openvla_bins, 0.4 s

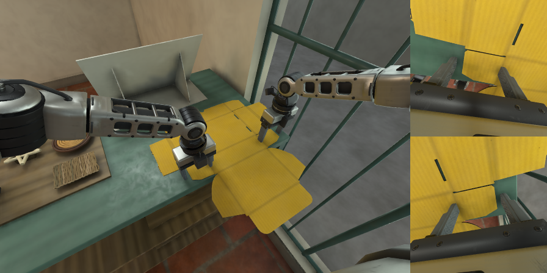R 241 -8 669, -4 68 74, 87 -34 35, 80. L -25 103 570, 4 64 77, 87 -40 28, 80. Base. Head -12 49. Camera 1329, 0 -66 -75

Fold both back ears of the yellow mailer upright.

124 129 126 129 128 128 185 132 126 129 128 126 127 185 128 128 128 128 128
